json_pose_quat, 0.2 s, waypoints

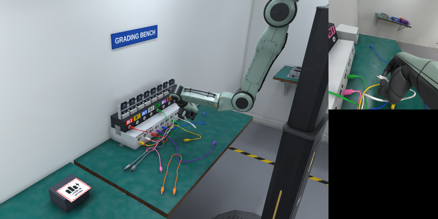R 520 -10 99, 28 -4 -96, -40 -91 -8, 0, tips 21 41 128, 25 66 131, 8 54 76, -14 52 67. Base. Camera -300 1133 860, 58 -68 -45, -75 -66 2
{"arm": {"position": [0.520, -0.010, 0.099], "rotation": [0.010, -0.967, 0.208, -0.143], "gripper": 0.000, "thumb": [0.021, 0.041, 0.128], "index": [0.025, 0.066, 0.131], "middle": [0.008, 0.054, 0.076], "ring": [-0.014, 0.052, 0.067]}, "base": [0.000, 0.000, 0.000]}

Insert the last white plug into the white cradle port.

{"arm": {"position": [0.560, 0.030, 0.119], "rotation": [0.051, -0.978, 0.138, -0.145], "thumb": [0.024, 0.056, 0.121], "index": [0.028, 0.052, 0.123], "middle": [0.008, 0.053, 0.077]}}
